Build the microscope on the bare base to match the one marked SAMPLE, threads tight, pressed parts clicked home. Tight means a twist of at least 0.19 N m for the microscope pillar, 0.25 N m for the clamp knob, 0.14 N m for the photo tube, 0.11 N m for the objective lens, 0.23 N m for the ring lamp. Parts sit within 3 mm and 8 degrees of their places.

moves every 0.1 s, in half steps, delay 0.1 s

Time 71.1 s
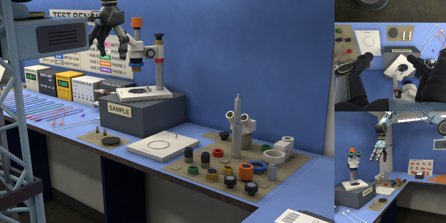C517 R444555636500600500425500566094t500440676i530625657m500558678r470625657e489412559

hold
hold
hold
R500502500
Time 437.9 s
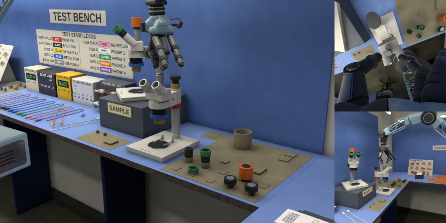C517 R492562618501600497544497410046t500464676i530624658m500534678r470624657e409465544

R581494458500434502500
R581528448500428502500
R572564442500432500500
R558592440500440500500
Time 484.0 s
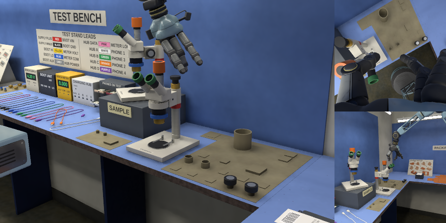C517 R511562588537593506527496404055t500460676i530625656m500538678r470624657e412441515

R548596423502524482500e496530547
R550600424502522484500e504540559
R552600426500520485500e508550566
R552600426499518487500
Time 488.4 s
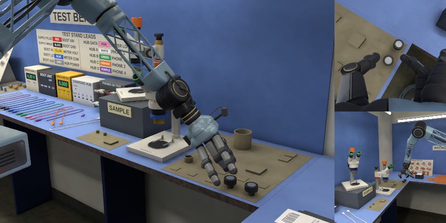C517 R547627536563576484481496402055t500460676i530625657m500538678r470624657e427489555

Re506492493
R498500500e509490490
Re515482481
Re528472470
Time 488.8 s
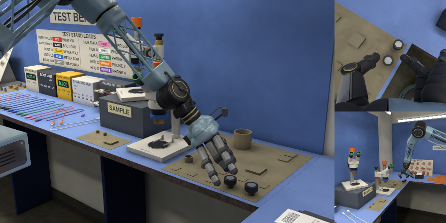C517 R547627536563577485481496402055t500460676i530625657m500538678r470624657e427489555

Re545460454
Re564446434
R501492490e579430415
Re593426400
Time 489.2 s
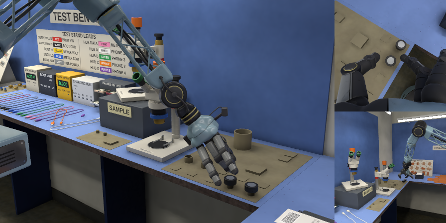C517 R548628538563576488483498401055t500460676i530625657m500538678r470624657e429487553

R497496481494506500500e603424388
Re604426382
R492492482e597438384
Re580456403
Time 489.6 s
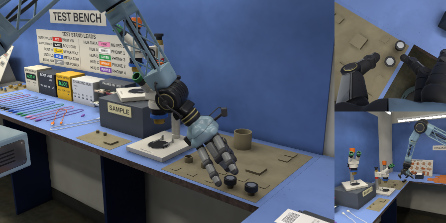C517 R547628537564576485481496402055t500460676i530625657m500538678r470624657e446475535

Re551478437
hold
R502500500
hold
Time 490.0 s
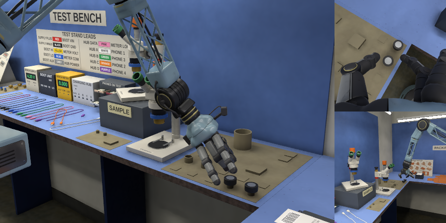C517 R547627537563576485481496402055t500460676i530625657m500538678r470624657e452473527

hold
hold
R498510501
R497520503
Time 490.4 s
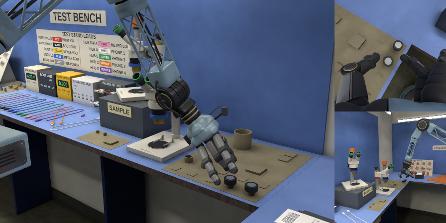C517 R547627537563576485481496402055t500460676i530625657m500538678r470624657e452473527

R497536505501498502500
R499542506
R498546501
R498542501
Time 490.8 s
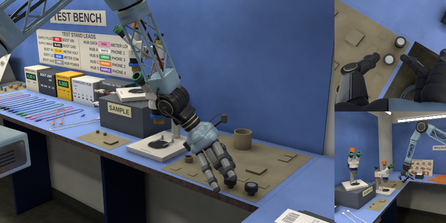C517 R547635537562577486482496402055t500460676i530625657m500538678r470624657e455477528

R500530500
R500518500
hold
hold
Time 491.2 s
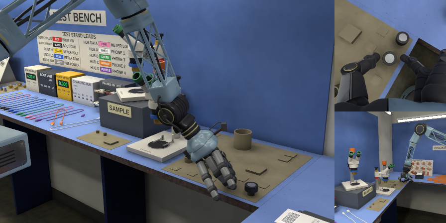C517 R546640537562577486482496402055t500460676i530625657m500538678r470624657e458482530

R500500500
Rt500503500m500496500
Rt500507500m500493500
Rt500510500m500490500
Rt500512500m500489500
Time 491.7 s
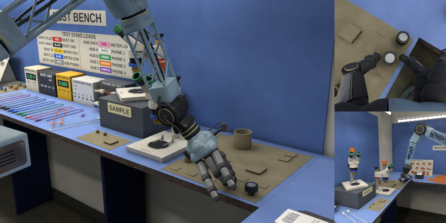C517 R546640537562577486482496402044t500465676i530625657m500532678r470624657e458482530

Rt500502500i500499501m500496499
Rt500507498i500495504m500488496r500495504
Rt500513496i500493506m500478492r500493506
Rt500518494i500493506m500473490r500492506
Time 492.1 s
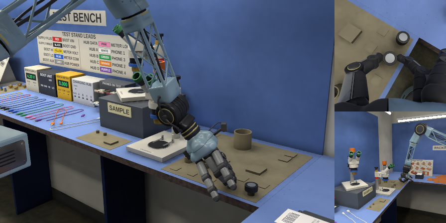C517 R546640537562577486482496402035t500469676i530622659m500527677r470622659e458482530

Ri500492506r500492506
Rt500520494i500492506m500473490r500492506
Rt500519494i500492506r500492505
Ri500492505r500492505
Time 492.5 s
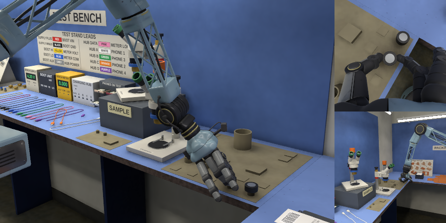C517 R546640537562577486482496402033t500470675i530613666m500526677r470613666e458482530

Ri500492505r500492505
R500492500i500492505r500492505
R500478500i500492504r500492504
R491464504498498500500r500491504
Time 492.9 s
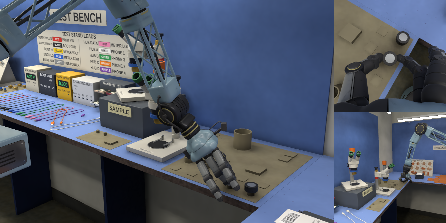C517 R547640538562577486482496402033t500470675i530604672m500526677r470603672e457482530

R472456512496496501500
R444458525493492504500i500495502r500495503
R414466540488488505500
R390474551483486508500
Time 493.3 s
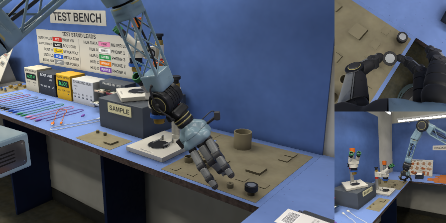C517 R539631541561578486487493401033t500470675i530597675m500526677r470595676e451475530

R381476556482484508500
R380474558480484507500
R377474555480484507500
R378474558480484507500
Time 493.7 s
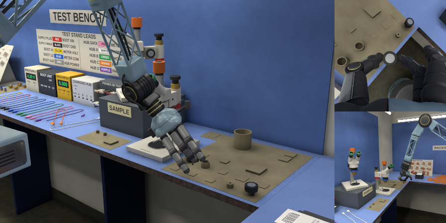C517 R515626552560578483499480402033t500470675i530595676m500526677r470594677e438467533

R376474557481484510500
R378474558481482510500
R378474558481482510500
R378474558480484507500
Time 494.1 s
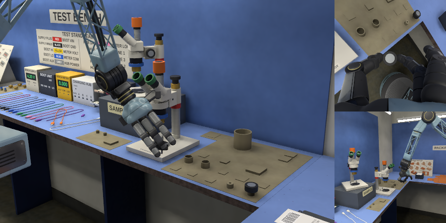C517 R490621563558579481512468406033t500470675i530595676m500526677r470594677e427461533

R380476560480484507500
R386478566480482507500
R399478573478480507500
R411480585474478504500
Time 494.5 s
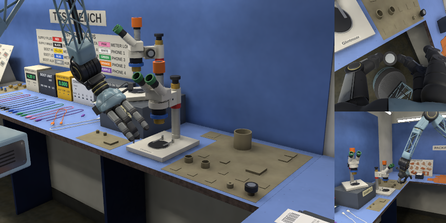C517 R466616576557579477526456414033t500470675i530595676m500526677r470594677e419459535

R423482594473478501500
R434486605469474498500
R449488613468472496500
R461492622467470494500
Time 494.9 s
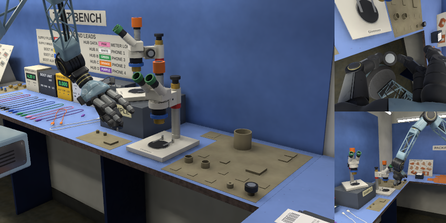C517 R450611598562573471541438433033t500470675i530595676m500526677r470594677e412469547

R471492631465468491500
R486494629464466487500
R504494616465464483500e455592565
R526494600466464479500e458582551
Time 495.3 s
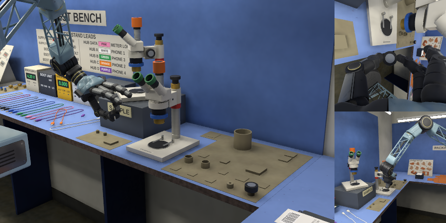C517 R446610621572563469549424458033t500470675i530595676m500526677r470594677e407483558

R549492583467462475500e465572541
R575492562468460471500
R599490541471458466500
R613488525474458465500
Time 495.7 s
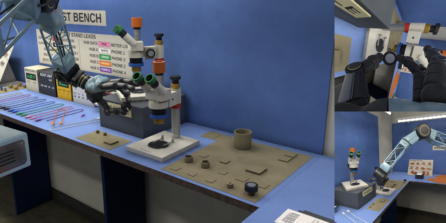C517 R458608637587543477542410490033t500470675i530595676m500526677r470594677e401498567

R618488515476460465500
R607492509479466470500
R587494506482472475500
R564494502488478481500
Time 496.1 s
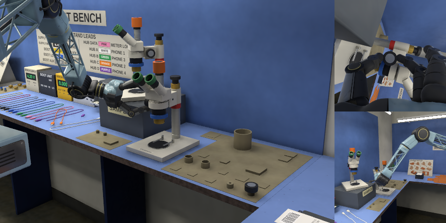C517 R480606640598521495522403514033t500470675i530595676m500526677r470594677e402503568

R543496503493484488500
R525498500496492493500
R513500499
hold
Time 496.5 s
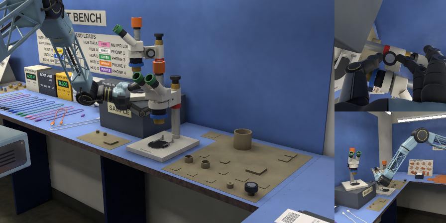C517 R487605641599513503512403521033t500470675i530595676m500526677r470594677e403505569

hold
hold
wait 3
R498488493
R495476486
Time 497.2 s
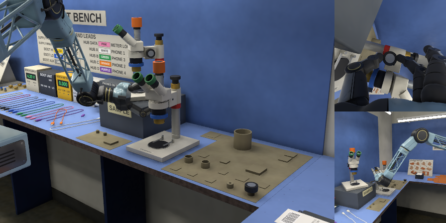C517 R488605641599513503512403521033t500470675i530595676m500526677r470594677e403505569

R499474481
R504482483
R507494489
Rm500474491
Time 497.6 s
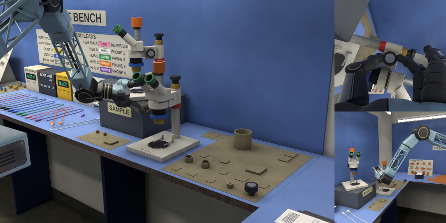C517 R488601637599513503512403521033t500470675i530595676m500526677r470594677e403499567

R500500498
R500498498
R502498499
R502496499
R502498499
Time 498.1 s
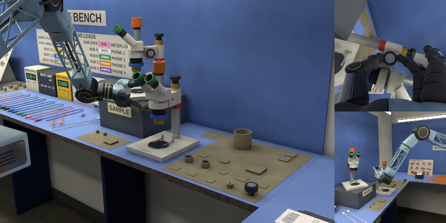C517 R488600637599513503512403521033t500470675i530595676m500526677r470594677e403499567

R502500500
hold
R502502499
R505500495
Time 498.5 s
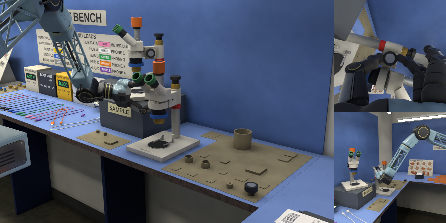C517 R488600637599513503512403521033t500470675i530595676m500526677r470594677e403499567

hold
R505498497
hold
hold
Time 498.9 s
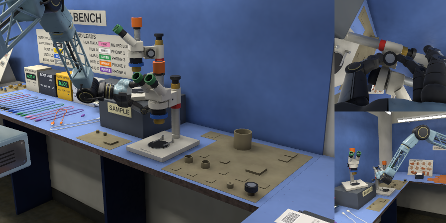C517 R489600636599513503512403521033t500470675i530595676m500526677r470594677e404499567

hold
R505500497
R508500494
R508500494
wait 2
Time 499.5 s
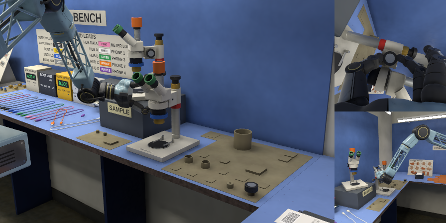C517 R490600635599513503512403521033t500470675i530595676m500526677r470594677e404499566

hold
Rt500510497m500486496
Rt500499500m500499500
Rm500501500
Rt500499500
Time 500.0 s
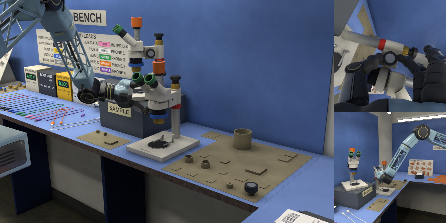C517 R490600636599513503512403521035t500470675i530595676m500527678r470594677e404499566

hold
Rt500499500m500501500
Rt500495500i500502499m500505500r500502499
Rt500491500i500515492m500509500r500516492
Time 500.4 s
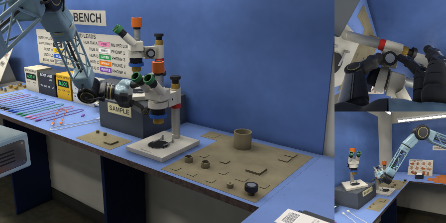C517 R490600636599513503512403521038t500468675i530595676m500529678r470594677e404499566

Ri500517491m500507500r500520488
Rt500497500i500516490r500521487
Ri500515489r500514490
Ri500513490r500511491
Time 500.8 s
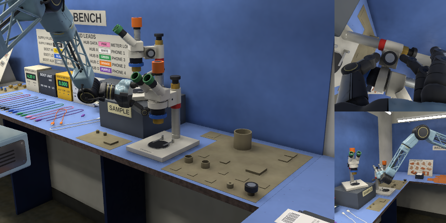C517 R490600636599513503512403521053t500460675i530611668m500536678r470612667e404499566

R491498502i500509493r500507494
R478498507i500505496
R460496513i500503498
R446492517r500501499
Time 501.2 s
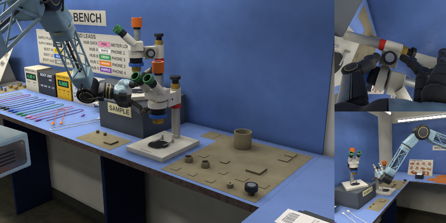C517 R488600636599513503512403521052t500461675i530623658m500537678r470624658e403498566

R445472513497498503500t500499500m500501500
R456442501491494510500
R471414491488490515500
R484400483487488517500m500501500
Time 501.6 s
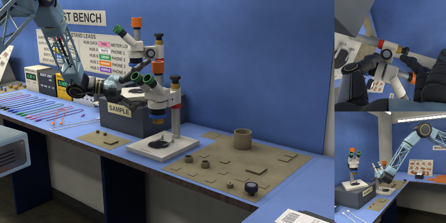C517 R478595639599516505514404524053t500461675i530625657m500537678r470624657e399492564

R486398482487488519500e500384428
R486396482484488521500
R486392480484488521500
R494396474484488521500
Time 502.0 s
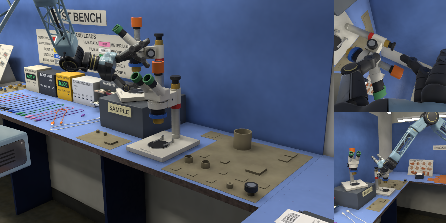C517 R474575636595529511524409535054t500460675i530625657m500538678r470624657e399469550

R501404463484488521500
R512418452482488520500
R525436442482488520500
R542460432483488518500
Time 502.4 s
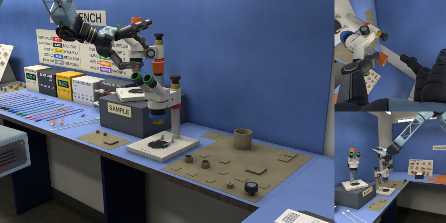C517 R474556629589544516532418547054t500460675i530625657m500538678r470624657e402450531

R555482421482488516500
R564502411482490514500
R574518403484490513500
R582530397485492511500
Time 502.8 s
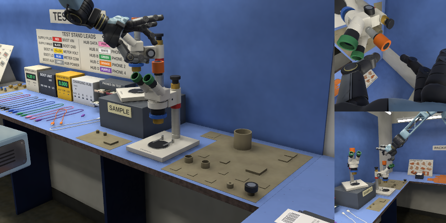C517 R484551613582555517536429560054t500460675i530625657m500538678r470624657e406439515

R585534393483492510500
R582534395483492510500
R582536395485490511500
R582538397485490511500
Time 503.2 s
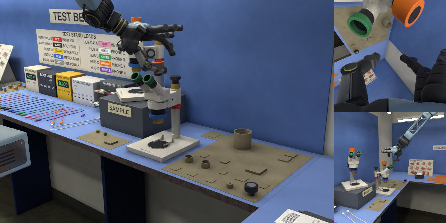C517 R500558592576563515536439570054t500460675i530625657m500538678r470624657e412435504

R583542399483490510500
R580550405482490508500
R577558408482490508500
R575564414482490508500
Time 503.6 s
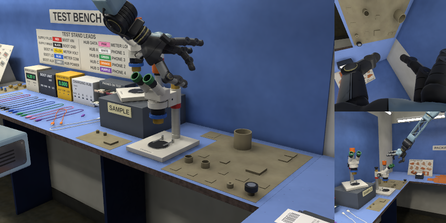C517 R516567572571569513534450579054t500460675i530625657m500538678r470624657e419435499

R574570418482490506500
R571580423480490505500
R568586428478490505500
R565590432478490505500
